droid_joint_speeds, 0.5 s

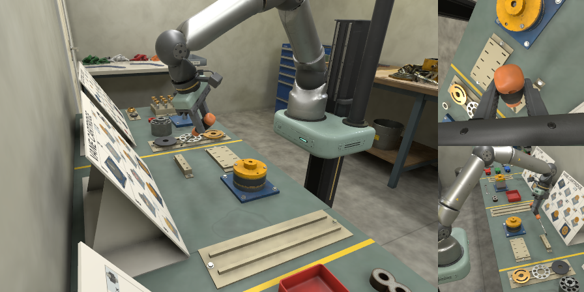R joints -29 43 -21 78 10 87 58, 538 135 183, -40 -15 -90, 69 60 -40, 33. Torso joints 515. Base. Camera 816 794 447, -40 -81 -42, -90 44 2

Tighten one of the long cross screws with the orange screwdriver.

[0.30, -0.12, 0.37, -0.03, 0.48, 0.63, -0.86, 1.00, 0.000, 0.000, 0.000, 0.000]
